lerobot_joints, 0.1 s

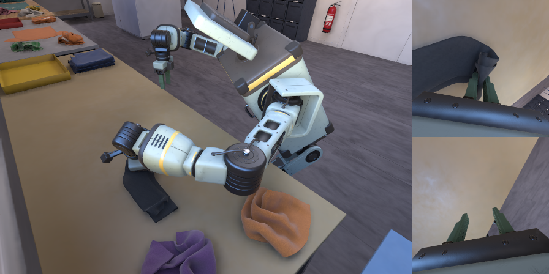R joints 134 45 -79 113 103 -103 -84, 469 -200 134, 1 0 -100, -45 -89 -1, 54. L joints 128 54 -90 88 -64 76 32, 575 251 55, 0 -48 -88, 0 -88 48, 13. Torso joints 281. Base. Camera 461 872 626, -14 -78 -61, -98 17 0
{"right_j1.pos": 134.3, "right_j2.pos": 45.3, "right_j3.pos": -79.2, "right_j4.pos": 112.6, "right_j5.pos": 102.5, "right_j6.pos": -103.2, "right_j7.pos": -83.7, "right_grip.pos": 49, "left_j1.pos": 127.6, "left_j2.pos": 53.5, "left_j3.pos": -90.4, "left_j4.pos": 88.4, "left_j5.pos": -64.4, "left_j6.pos": 75.7, "left_j7.pos": 32.2, "left_grip.pos": 12, "t1.pos": 281.3, "forward.pos": 0.0, "left.pos": 0.0, "turn_left.pos": 0.0}

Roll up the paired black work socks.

{"right_j1.pos": 134.3, "right_j2.pos": 45.3, "right_j3.pos": -79.2, "right_j4.pos": 112.6, "right_j5.pos": 102.5, "right_j6.pos": -103.2, "right_j7.pos": -83.7, "right_grip.pos": 49, "left_j1.pos": 123.5, "left_j2.pos": 56.2, "left_j3.pos": -87.6, "left_j4.pos": 87.1, "left_j5.pos": -58.8, "left_j6.pos": 72.5, "left_j7.pos": 27.4, "left_grip.pos": 10, "t1.pos": 281.3, "forward.pos": 0.2, "left.pos": -0.1, "turn_left.pos": 0.0}
